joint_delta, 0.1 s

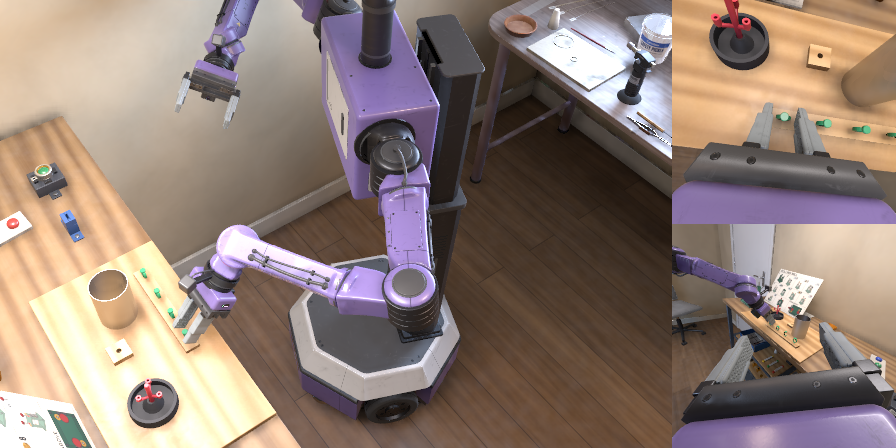R joints 109 73 68 140 40 -5 33, 413 -28 1109, 35 94 -7, 89 -30 35, 94. L joints 88 85 84 127 24 82 51, 514 383 931, 59 25 -77, 39 -92 0, 32. Torso joints 720. Base. Camera 420 1201 2181, -15 -62 -77, -97 22 1

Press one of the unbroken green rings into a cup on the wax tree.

L492497491500487492519500
